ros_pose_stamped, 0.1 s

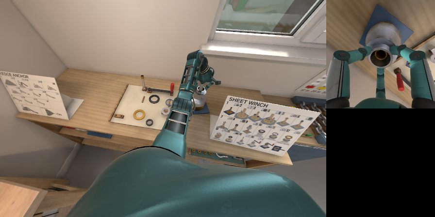R 497 -435 179, -2 -10 -99, 23 97 -11, 45, tips 0 -30 152, 26 15 152, -28 16 152. Base. Camera 98 -25 704, 53 -19 -83, -33 -94 0
pose: {position: {x: 0.4975, y: -0.4348, z: 0.1786}, orientation: {x: -0.114, y: -0.992, z: 0.053, w: 0.006}}
gripper: {position: 0.0450}
thumb: {thumb_x: 0.0000, thumb_y: -0.0300, thumb_z: 0.1519}
index: {index_x: 0.0263, index_y: 0.0152, index_z: 0.1519}
middle: {middle_x: -0.0277, middle_y: 0.0160, middle_z: 0.1517}
base: {forward: 0.0000, left: 0.0000, turn_left: 0.000}

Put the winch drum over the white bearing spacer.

pose: {position: {x: 0.4970, y: -0.4337, z: 0.1795}, orientation: {x: -0.114, y: -0.992, z: 0.053, w: 0.005}}
gripper: {position: 0.0302}
thumb: {thumb_x: 0.0000, thumb_y: 0.0079, thumb_z: 0.1298}
index: {index_x: -0.0177, index_y: -0.0103, index_z: 0.1175}
middle: {middle_x: 0.0154, middle_y: -0.0095, middle_z: 0.1194}
